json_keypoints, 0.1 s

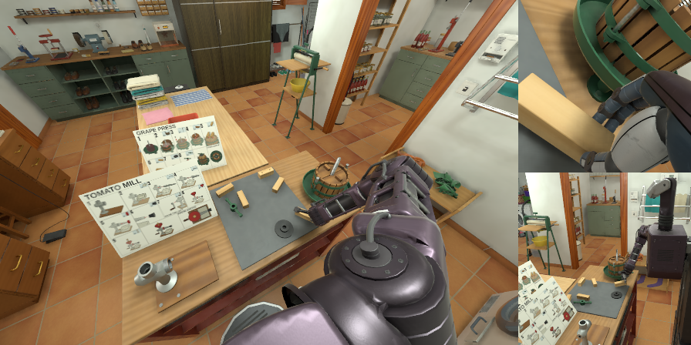R 301 -462 904, 0 0 -100, 42 -91 0, 25, tips 12 19 105, 20 56 106, 5 57 105, -8 33 50, -18 33 44. Base. Camera 117 -48 1614, 56 -37 -74, -55 -83 0
{"arm": {"points": [300.7, -462.3, 1024.2, 291.3, -442.2, 904.2, 310.2, -482.7, 904.2], "thumb": [12.3, 19.3, 104.5], "index": [19.8, 56.4, 105.5], "middle": [4.8, 56.8, 104.6], "ring": [-8.1, 33.1, 49.5], "little": [-17.8, 33.1, 44.5]}, "base": [0.0, 0.0, 0.000]}

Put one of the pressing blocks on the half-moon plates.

{"arm": {"points": [306.0, -476.8, 1069.4, 299.9, -463.2, 949.4, 312.1, -490.7, 949.4], "thumb": [15.3, 42.7, 97.4], "index": [18.2, 43.4, 101.5], "middle": [4.6, 47.5, 101.2], "ring": [-8.2, 33.8, 48.6], "little": [-17.8, 34.1, 43.8]}, "base": [0.1, -0.1, 0.000]}
